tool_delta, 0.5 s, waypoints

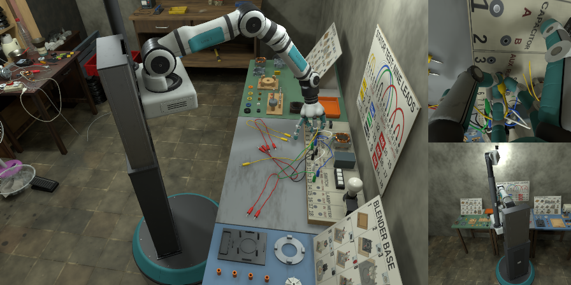R 401 965 1150, 15 95 -27, 52 -31 -80, 6, tips 0 -6 140, 90 -28 144, 9 10 144, -11 9 144, -89 -29 145. Base. Camera 1017, -5 66 75, 100 7 0

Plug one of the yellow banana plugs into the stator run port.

R499494515500497500501t500518486i499499500m485483485r517482484l500500500 B500500500
